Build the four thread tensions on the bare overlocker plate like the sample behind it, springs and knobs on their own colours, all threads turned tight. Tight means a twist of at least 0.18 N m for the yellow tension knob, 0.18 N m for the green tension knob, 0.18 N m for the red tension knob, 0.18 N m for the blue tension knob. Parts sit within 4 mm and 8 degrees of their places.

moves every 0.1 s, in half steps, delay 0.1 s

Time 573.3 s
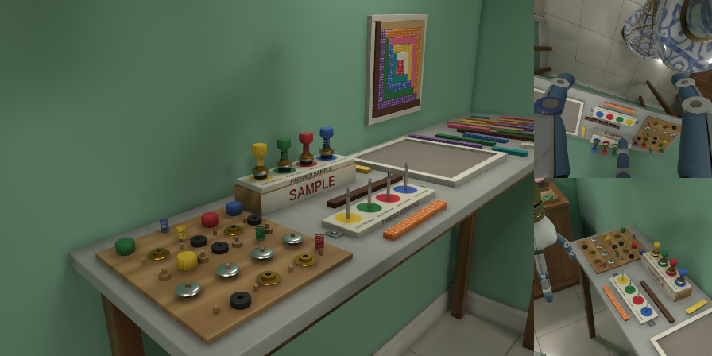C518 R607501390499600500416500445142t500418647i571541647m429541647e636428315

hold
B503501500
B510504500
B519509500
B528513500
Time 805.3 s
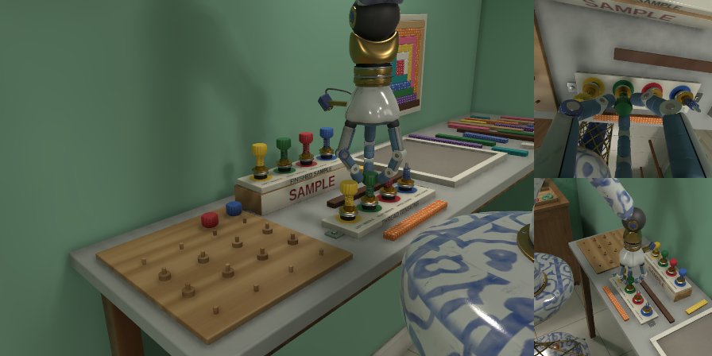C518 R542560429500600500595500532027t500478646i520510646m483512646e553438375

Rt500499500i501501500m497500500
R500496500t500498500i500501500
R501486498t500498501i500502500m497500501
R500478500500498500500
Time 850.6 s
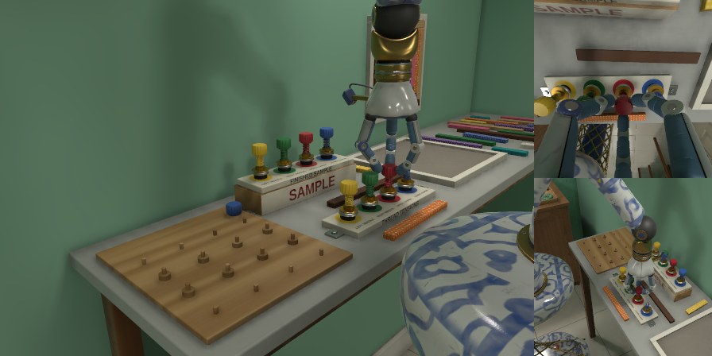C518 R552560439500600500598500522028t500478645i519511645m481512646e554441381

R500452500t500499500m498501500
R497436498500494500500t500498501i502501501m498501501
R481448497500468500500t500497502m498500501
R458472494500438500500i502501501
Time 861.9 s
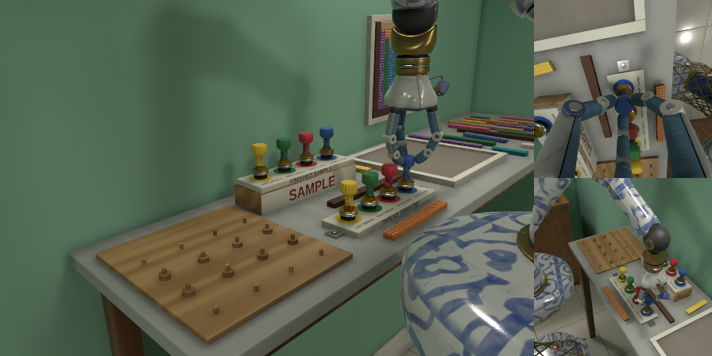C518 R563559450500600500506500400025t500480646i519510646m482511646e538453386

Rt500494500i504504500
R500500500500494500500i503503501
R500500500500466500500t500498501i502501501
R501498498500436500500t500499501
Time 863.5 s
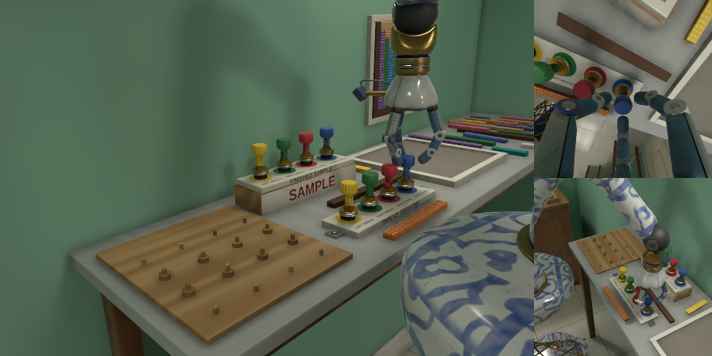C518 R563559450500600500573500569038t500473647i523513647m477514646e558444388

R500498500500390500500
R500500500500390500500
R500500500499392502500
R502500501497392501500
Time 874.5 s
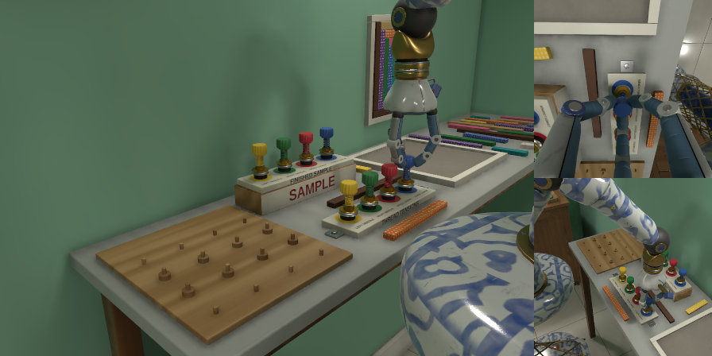C518 R563560450500600500524500403020t500482645i515509646m485508645e590445394

R500494500500530500500
R500494500500562500500
R502494501500588500500
R502494501502602501500
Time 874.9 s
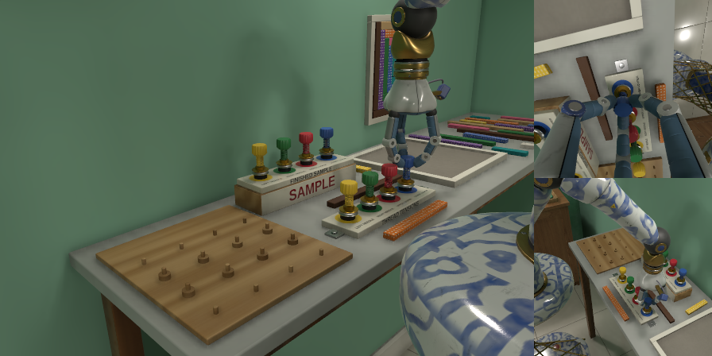C518 R563560450500600499495499400020t500482645i516508646m485509645e588445393

R500494500503610499500
R501494498501610498500
R501494498500610500500i475486483m522487486
R501494498500610500500
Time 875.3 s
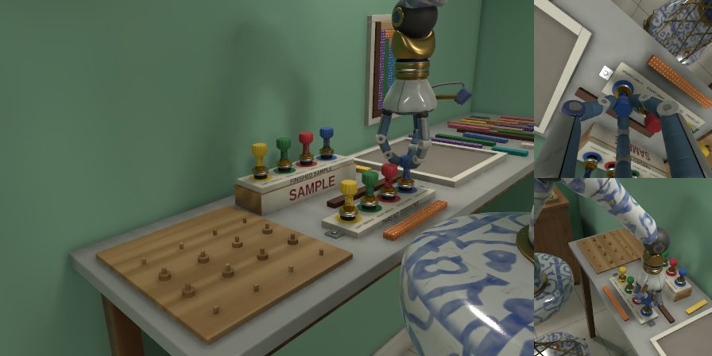C518 R563560450500600500427500432020t500482645i516508646m486509645e583443392

R501494498500610500500
R501494498500610500500
R501494498500610500500
R501494498501610498500
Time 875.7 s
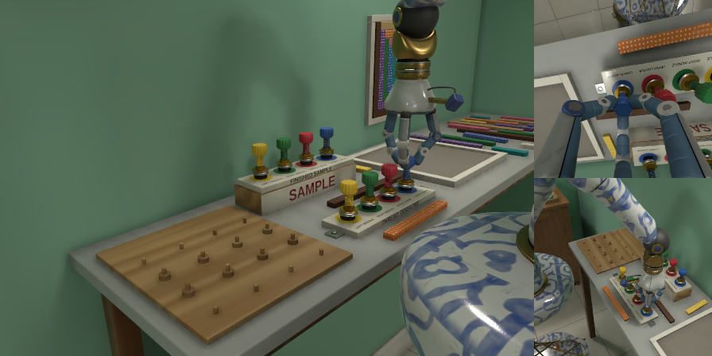C518 R563560450499600500400499504020t500482645i516509646m485509645e577443391

R499494497501608498500
R499494497500608500500
R498494499500610500500
R498494499500610500500
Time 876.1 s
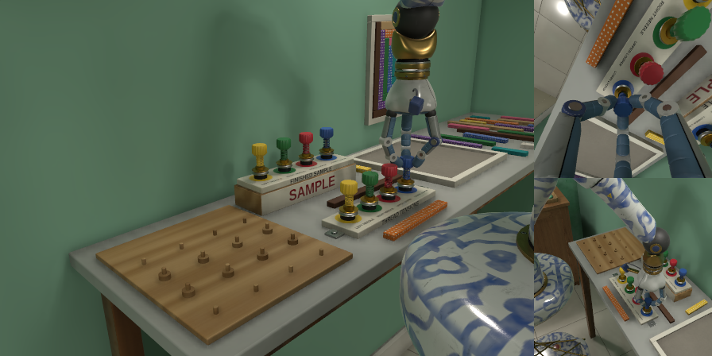C518 R563560450500600500432500573020t500482645i516509646m485509646e572442390

R498492499500610500500
R498494499502610501500
R498494499503610499500
R498492499501610498500
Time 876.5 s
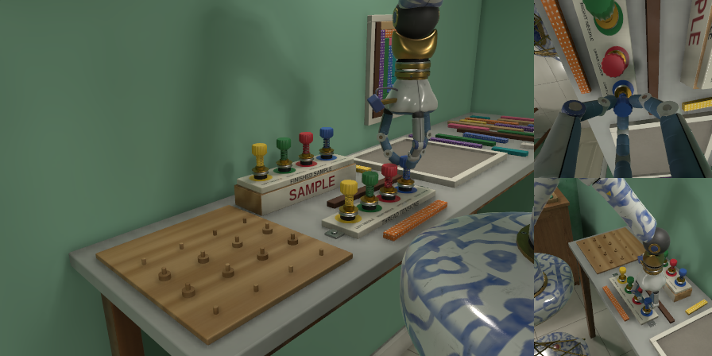C518 R564561450500600500505500600020t500482645i516509646m485509646e566443390

R498492499500610500500
R498492499502610501500
R498492499503608499500
R498492499501608498500
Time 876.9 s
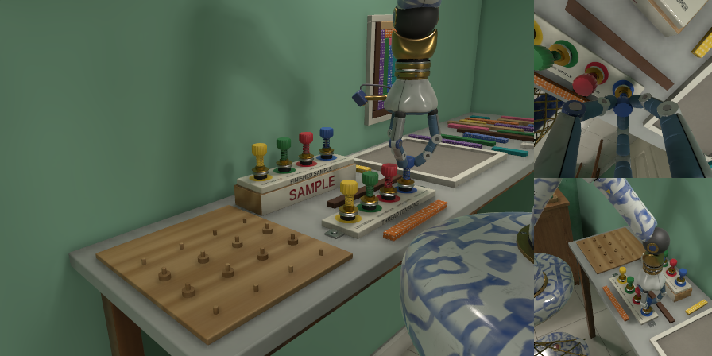C518 R564561450500600500574500567020t500482645i516509646m485509646e560444389

R497492501500610500500
R497492501502610501500
R498492499503610499500
R500492500501610498500
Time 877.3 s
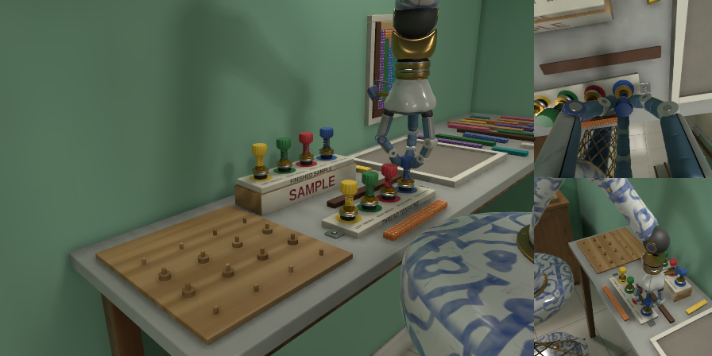C518 R563561450500600500600500495020t500482645i516509646m485509646e554446388

R500492500501610498500i476484482m522486485
R500492500501610498500
R500492500501610498500
R499492502501608498500t500513493i480488487m517489489
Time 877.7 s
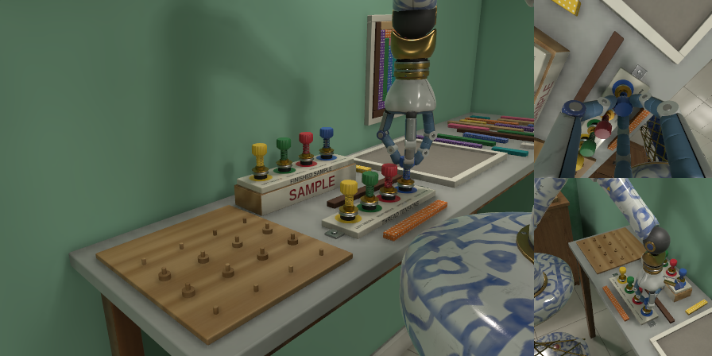C518 R563561450500600499567499426020t500482645i516509646m485509646e546448387

R500492500503596499500t500505498i493496497m506496497
R500492500502578501500t500499500i500501500m499500500
R500494500500548500500t500499500i500501500m499500500
Rt500499499i500501499m498501499
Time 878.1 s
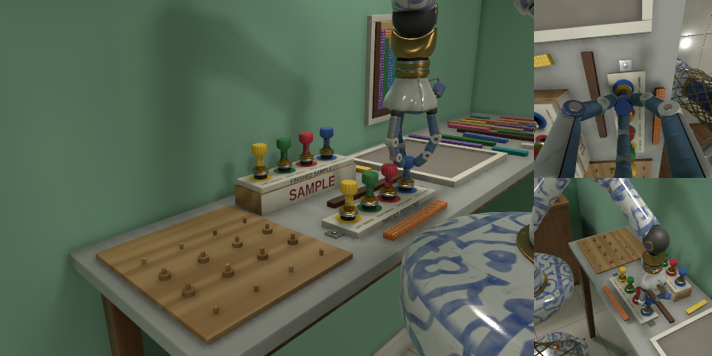C518 R563560450500600500510500401023t500480646i519510647m484510646e540452387

Rt500498500i501501499m498501500
Rt500495500i505503499m494503500
Rt500494501i505503500
Ri503502500
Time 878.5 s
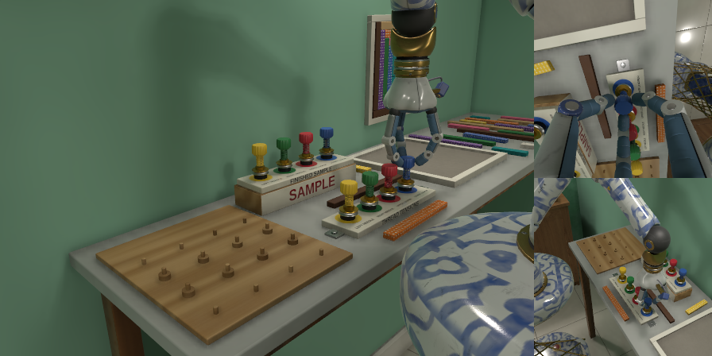C518 R563560450500600500506500400031t500477646i521512646m481512646e539452387

Ri501501500m497501501
R501502498
hold
hold
hold
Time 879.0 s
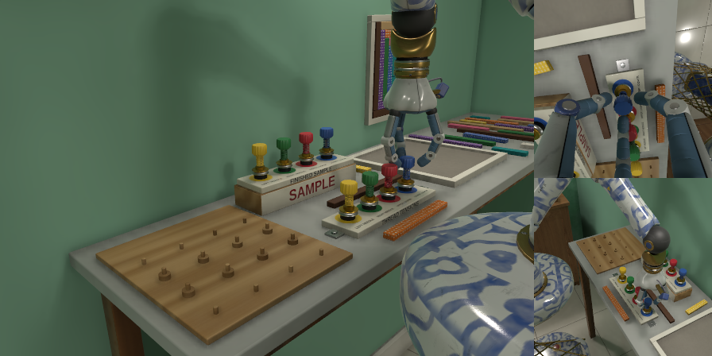C518 R563560450500600500507500400037t500474646i523513646m477514647e539452387

R500498500500470500500
R500496500500436500500
R500494500500410500500
R500494500500398500500
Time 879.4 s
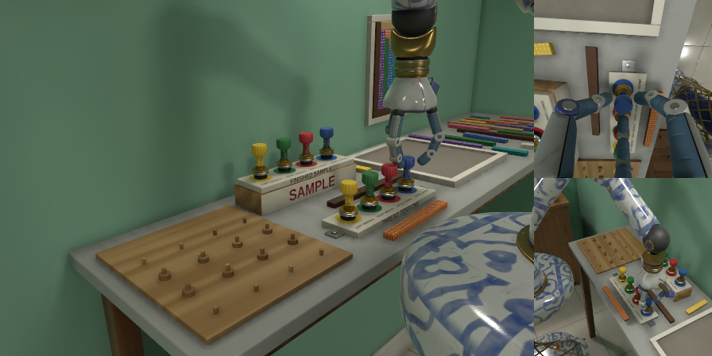C518 R563560450500600500535500406037t500474646i523513646m477514647e541451387

R502496501500392500500
R502498501500392500500
R501500498498392499500
R501500498497390501500
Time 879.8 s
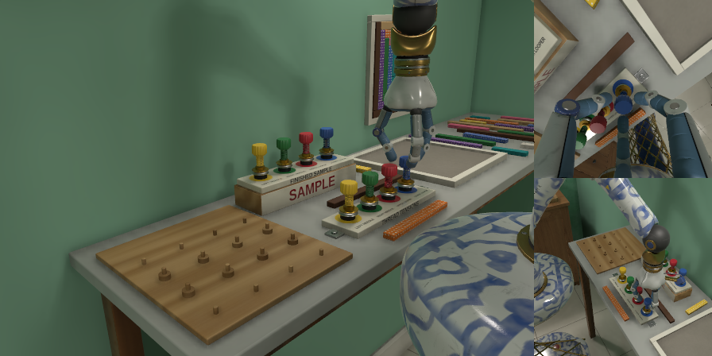C518 R563559450501600500590500457037t500474646i523513646m477514647e549447387

R500500500499390502500
R502498501499390502500
R500500500500390500500
R500500500500390500500
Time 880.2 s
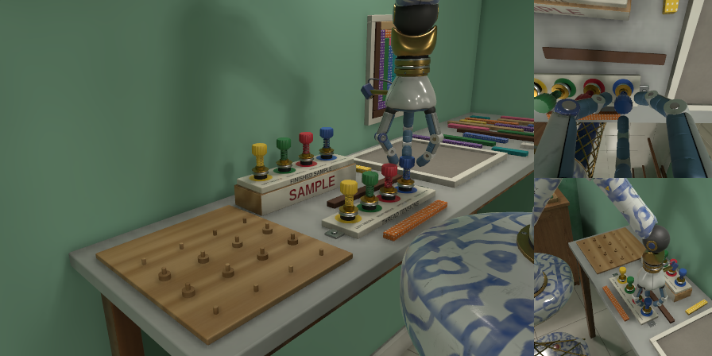C518 R563559450500600500594500534037t500474646i523513646m477514647e556444388

R500500500500392500500
R500498500497392501500
R500500500497390501500
R500500500499390502500
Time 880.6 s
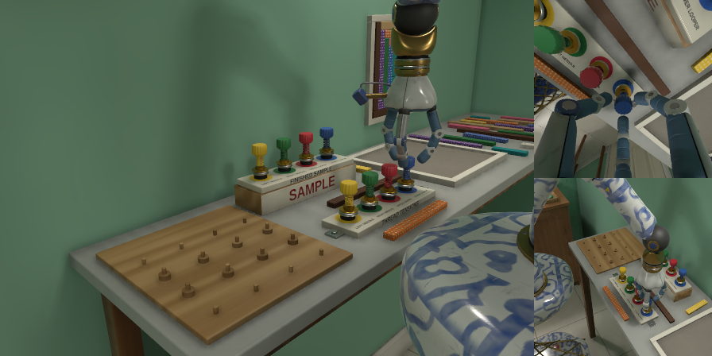C518 R563559450500600500542500591037t500474646i523513646m477514647e562443388

R500500500500392500500
R500500500500392500500
R500500500500390500500
R503500499499390502500
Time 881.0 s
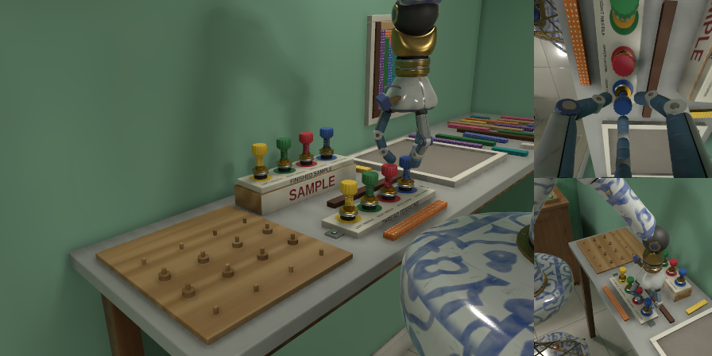C518 R563559450500600501466499594037t500474646i523513646m477514647e568442389

R501498498497390501500
R500500500498390499500
R500500500500390500500
R500500500500392500500
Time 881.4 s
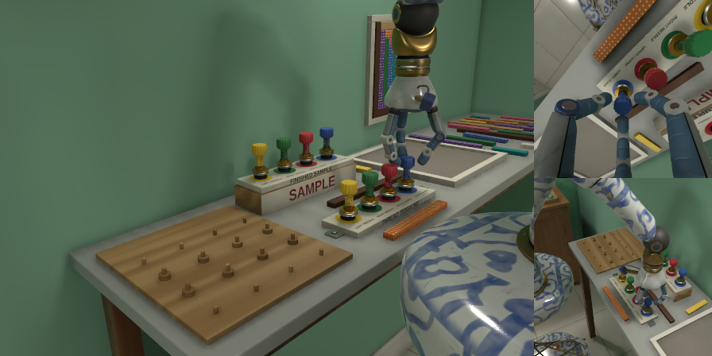C518 R563559450500600500409500541037t500474646i523513646m477514647e574442390

R500500500500392500500
R500500500497390501500
R500500500497390501500
R502500501500390500500
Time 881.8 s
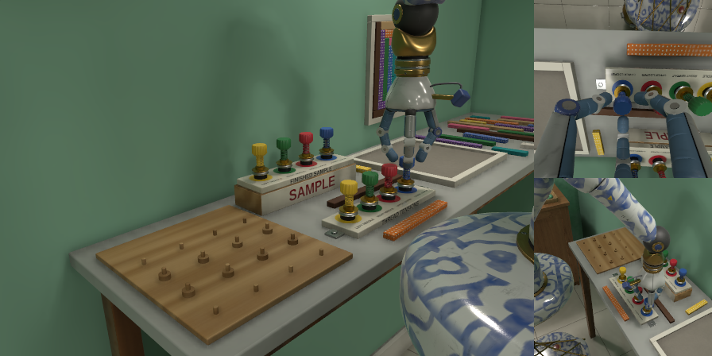C518 R563559450500600499406500465037t500474646i523513646m477514647e579442391

R500500500500390500500
R500500500499392502500
R500502500499392502500
R500502500500392500500t500502500i498499500m503498500
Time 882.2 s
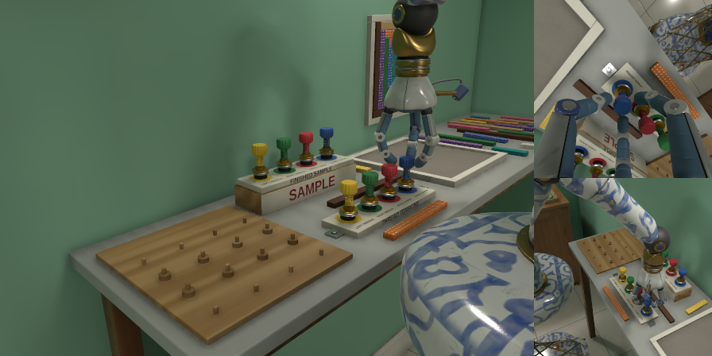C518 R563559450500600499458499409037t500474646i523513646m477514647e585443392

R500504500500404500500t500508500i493496500m508495500e517506507
R500504500500420500500t500511500i490494500m511493500
R500502500500452500500t500502500i497499499m503498499e518506505
Rt500507497i490494495m511494494
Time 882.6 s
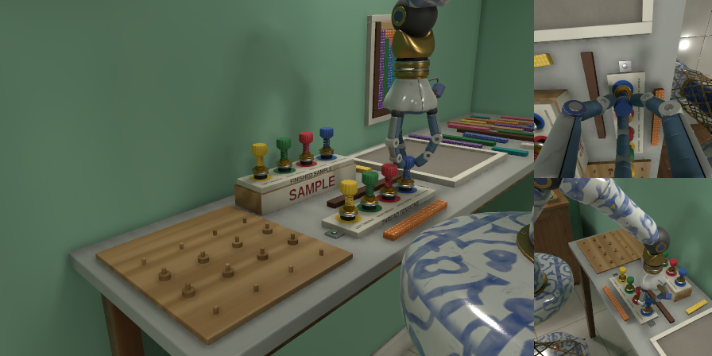C518 R563560450500600500521500402023t500481647i517510647m483509648e589445394

Rt500515492i481489488m520489487
Rt500517491i480488488m523489486
R500498500500506500500i481488488
R500498500500530500500t500516491m522489486
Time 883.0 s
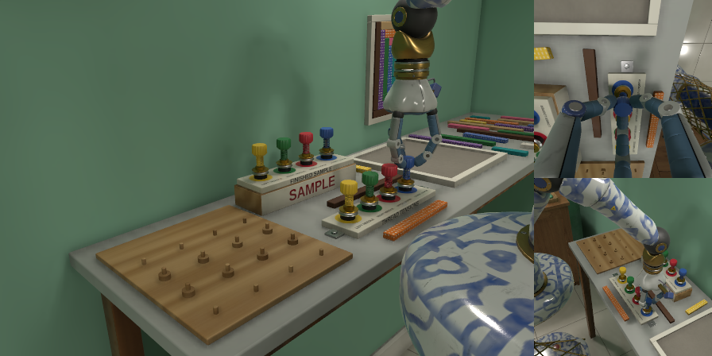C518 R563560450500600500524500403020t500482646i516509645m484508646e591445394

R501498498500560500500i480487487
R501498498500588500500
R501498498500602500500t500517491i478487486m523488485
R500496500502608501500t500518491m523487485
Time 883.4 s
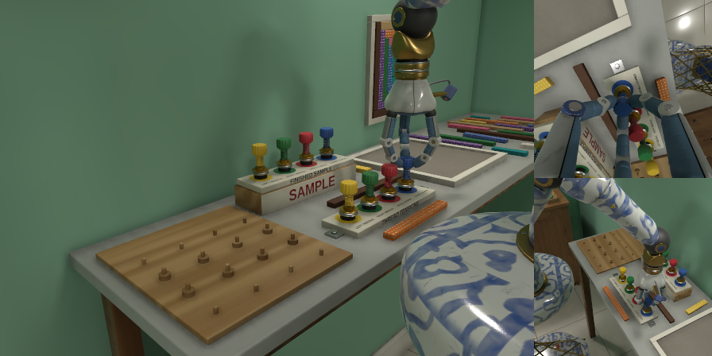C518 R563560450500600499477499403020t500481645i516509645m485508646e588445394

R501496498501610498500
R501496498501610498500
R501496498500610500500
R501496498502610501500
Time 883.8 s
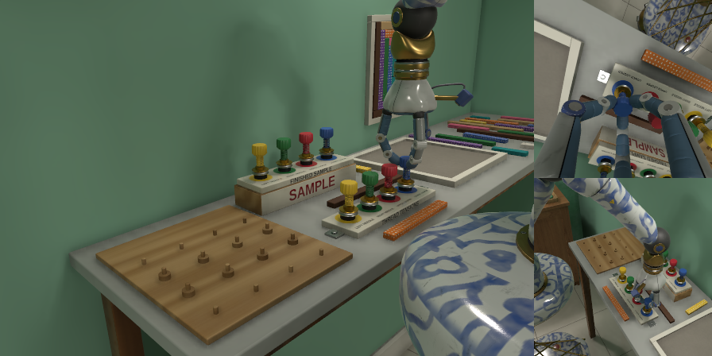C518 R563560450500600500415500447020t500482645i516509645m484508646e582443392

R501498498500610500500
R501496498500610500500
R501496498500610500500
R499496497501610498500t500518490i478486485
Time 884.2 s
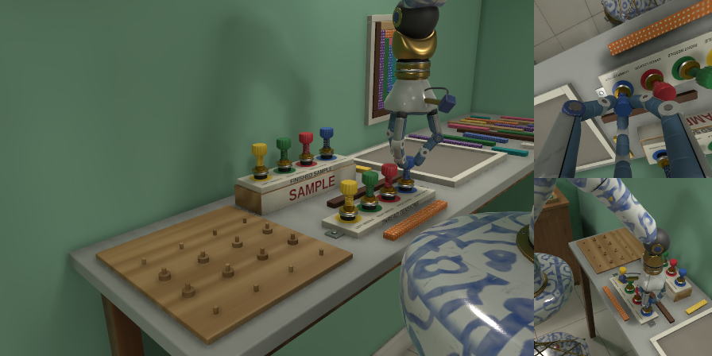C518 R563560450499600500403499524020t500482645i516509645m485508646e577443391

R499496497501610498500
R499496497500610500500
R499496497500610500500
R498496499501610498500
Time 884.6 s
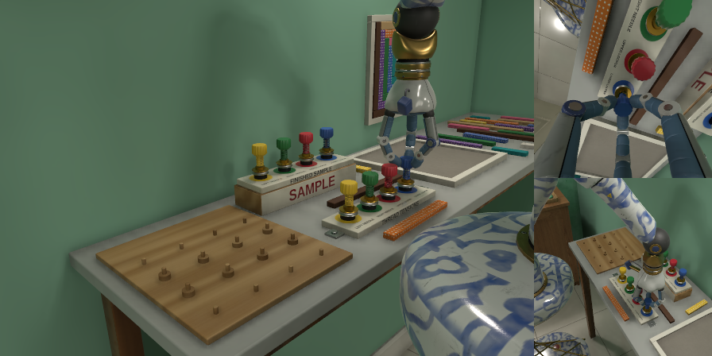C518 R563561450499600500448500586020t500482645i516509645m485509646e571443390

R498496499501608498500
R498496499502608501500
R498496499502610501500
R498496499501610498500
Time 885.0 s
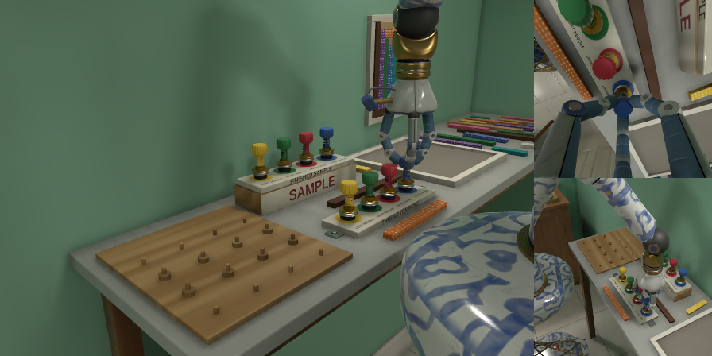C518 R563561450499600500524500597020t500482645i516509645m485508646e565443390

R498496499501610498500
R498496499500610500500
R500496500500610500500
R500496500500610500500
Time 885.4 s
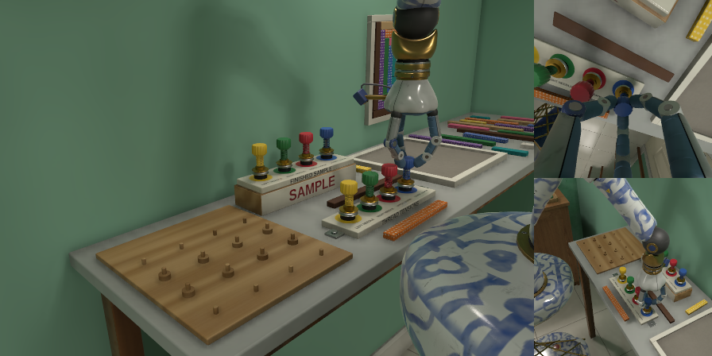C518 R563561450500600500586500551020t500482645i516509645m485509646e559444389

R498496499501610498500
R498496499501608498500
R498496499501608498500i478485485
R500496500500610500500
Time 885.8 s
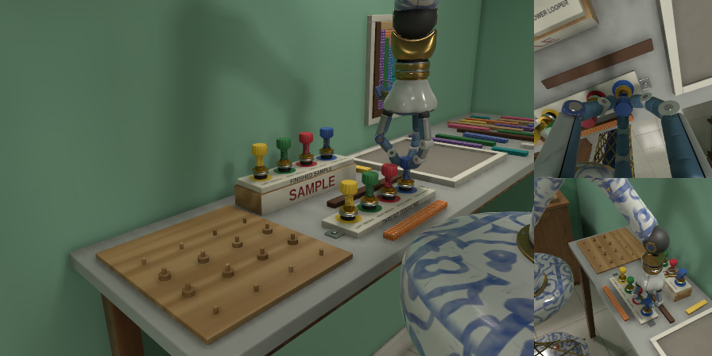C518 R563561450500600500597500476020t500482645i516509645m485509646e552446388

R500496500500610500500
R500496500501610498500
R500496500501608498500t500514493i482489489m518490489
R500494500501596498500t500505498i494496497m506496497
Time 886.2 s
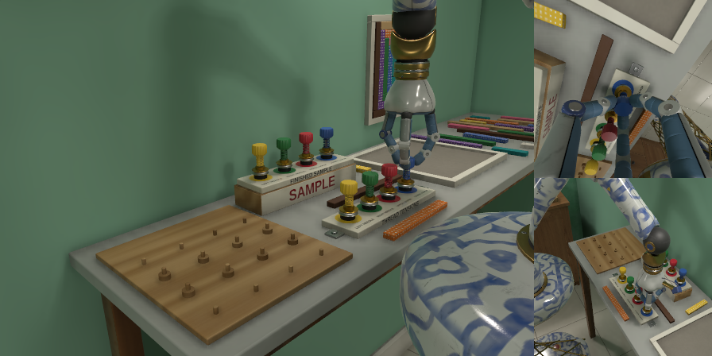C518 R563561450500600500551499414020t500482645i517508645m485509646e545449387

R500496500500578500500t500499500i500501500m499500500
R500496500500548500500t500499500i501501500m499500500
Rt500499500m498500500
Rt500498499i501501499m498501499
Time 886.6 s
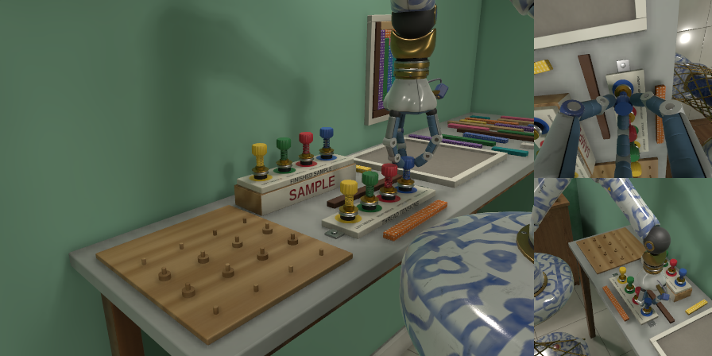C518 R563560450500600499507499400025t500480646i519510646m483510646e540452387

Rt500495500i503502500m495503500
Rt500495500i504503500m495503500
R500498500500494500500t500496501i503503501m495502501
R500498500500468500500
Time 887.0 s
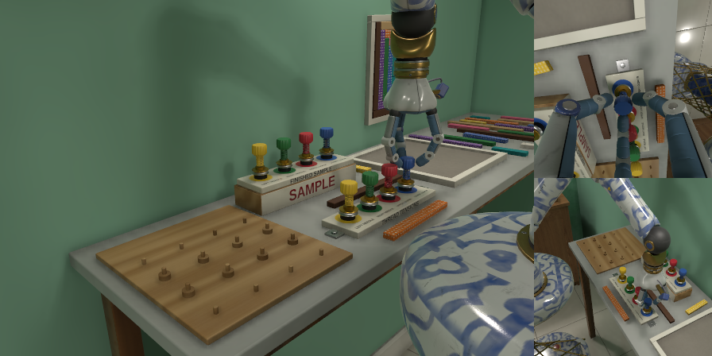C518 R563560450500600499507499400034t500475646i522512646m479512646e540452387

R500496500500438500500
R501496498500414500500i501501500m499501500
R501496498500400500500
R500498500499394502500
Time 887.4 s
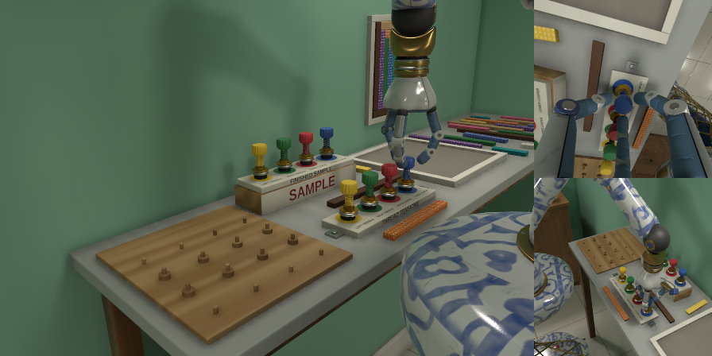C518 R563560450501600500552499414037t500474646i523513646m477513647e544450387

R500498500499394502500
R500500500500394500500
R500500500500394500500
R500500500500394500500
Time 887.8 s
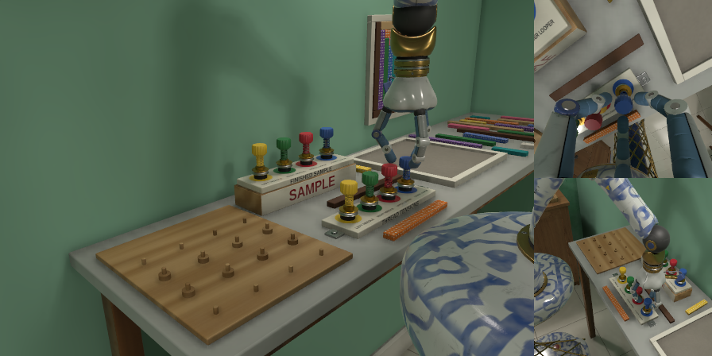C518 R563560450501600500597500474038t500473646i523514646m476514646e551446387

R502500501499394502500
R501498498499392502500
R500498500500392500500
R500500500500394500500
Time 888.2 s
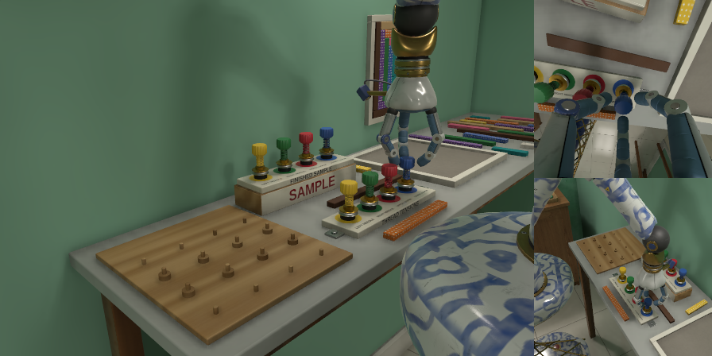C518 R563559450500600500587500549038t500473646i523514646m476514646e558444388

R500500500498394499500
R502500501498394499500
R500500500499394502500
R500500500499394502500
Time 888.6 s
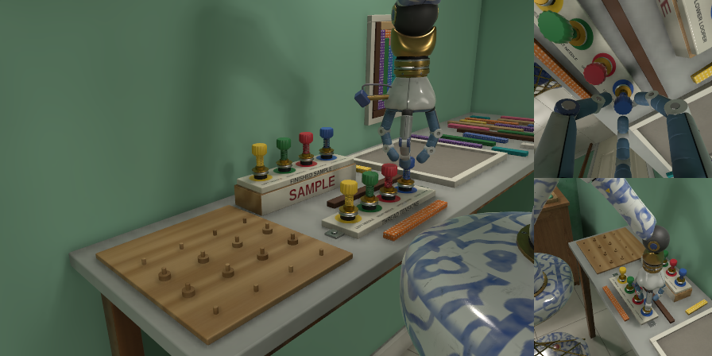C518 R563559450500600500529499596038t500473646i523514646m476514646e563443389

R500500500500394500500
R500500500500394500500
R501500498498394499500
R503500499498394499500
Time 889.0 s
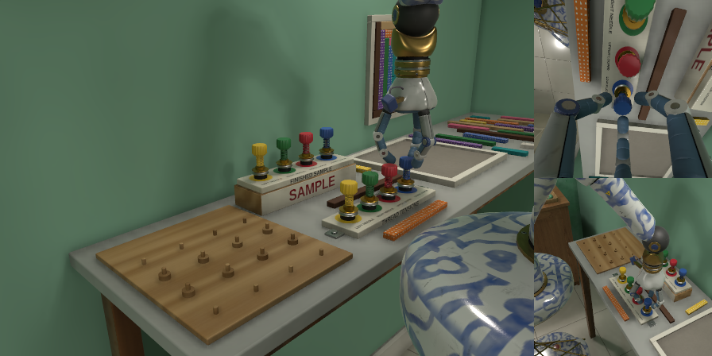C518 R563560450500600501455499589038t500473646i523514646m476514646e569442389

R500502500497396501500t500502500i498499500m503498500
R500504500499408502500t500508500i493496500m507496500
R500504500500426500500t500511500i490494500m510494500
R500502500500458500500t500508500i493496500m507496500
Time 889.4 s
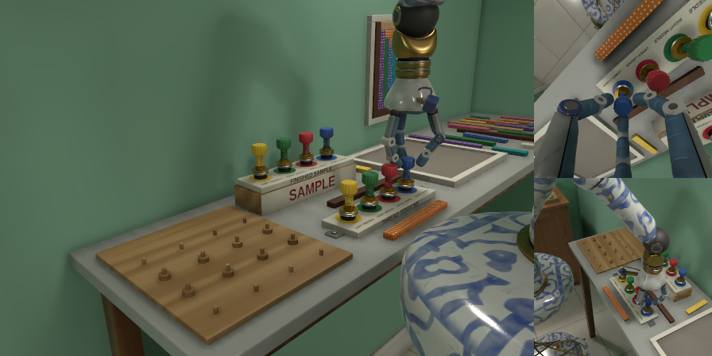C518 R563560450499600500408499540029t500478646i520512646m480511647e575442391

R498500499500484500500t500505498i493496497m508496497
Rt500512493i485491490m517491489
Rt500517490i479487486m523487485
R500500500500508500500t500514493i485490491m519490489
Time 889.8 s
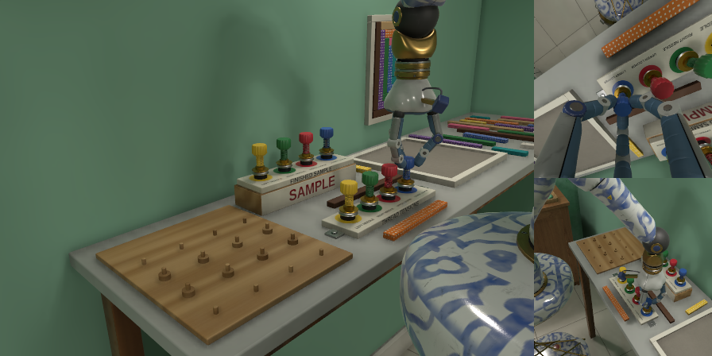C518 R563560450500600500404500527021t500482646i515509646m483509646e576442391

R500498500500530500500m518491490
R500498500500554500500t500513494m518490490
R500498500500574500500m517489490
R500498500500586500500
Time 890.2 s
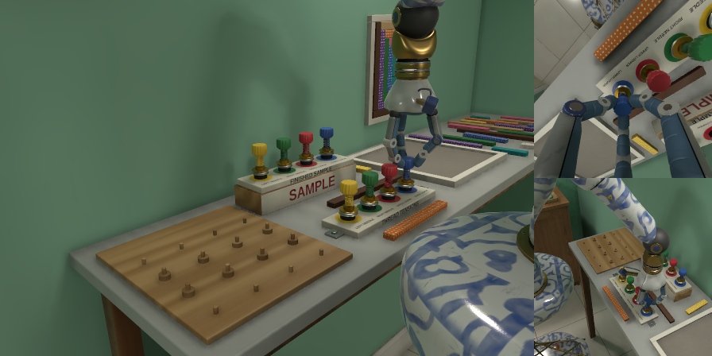C518 R563560450500600500414500552020t500482646i516508646m484510646e574442391

R500498500500590500500t500514493i483491490m518488489
R500498500500592500500t500516492i480490488m520486487
R498498499500592500500t500518490i478488486m522485484
R498498499503588499500t500519490i477488485m523484484
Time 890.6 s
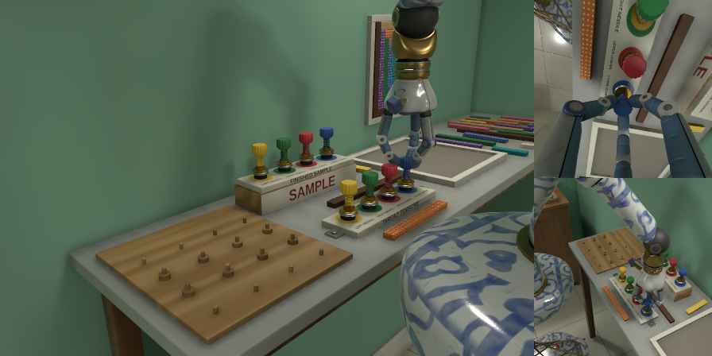C518 R563560450500600500463500593020t500482646i516509646m484510646e570443390

R500498500503578499500
R500498500500566500500e474502495
R500498500500558500500
R500498500500558500500t500513494i485491492m516488490
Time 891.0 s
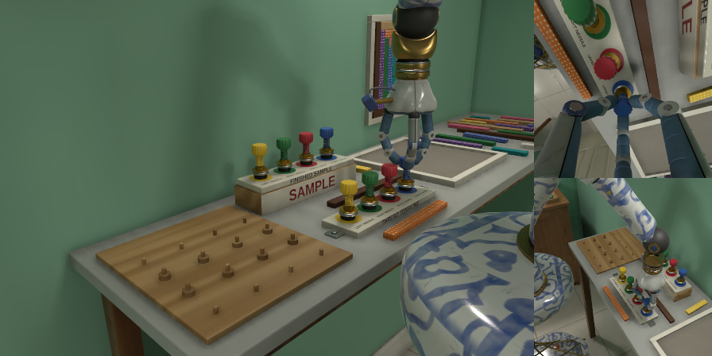C518 R563561450500600500521500598020t500482646i515509645m484509646e564443389

R501498498500558500500
R501498498500558500500
R498498499501558498500i484492491m515487490
R498498499501558498500
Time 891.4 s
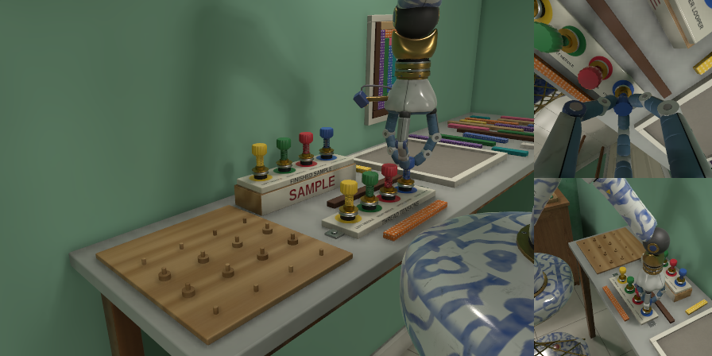C518 R564560450500600500554500584020t500482646i517508646m485510646e562443389

R498498499500558500500t500514493i481493490m515486490
R498500499502558501500t500516492i479491488m518484488
R498500499502558501500t500518490i476490485m520483485
R498498499500554500500t500519489i475490484m521482484
